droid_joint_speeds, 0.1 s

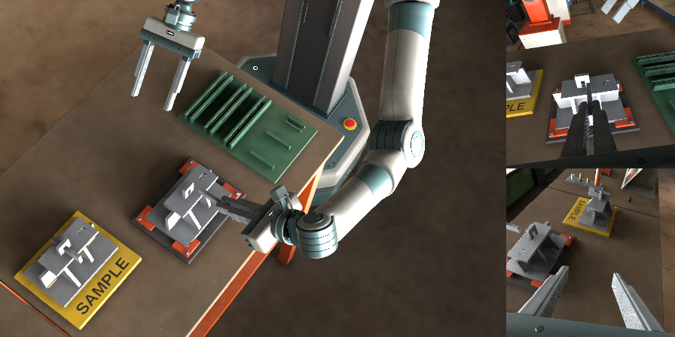R joints 110 28 -116 129 -135 72 106, 630 -73 176, 71 11 -69, 16 -99 0, 72. L joints 58 29 -28 61 -84 97 -71, 731 198 130, -5 -81 -58, -100 5 1, 7. Torso joints 705. Camera 1288 521 1477, -43 -21 -88, -56 83 8

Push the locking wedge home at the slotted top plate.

[0.00, 0.00, 0.00, 0.00, 0.00, 0.00, 0.00, 0.44, -0.04, 0.01, 0.01, 0.06, 0.00, -0.06, 0.00, 1.00, 0.000]
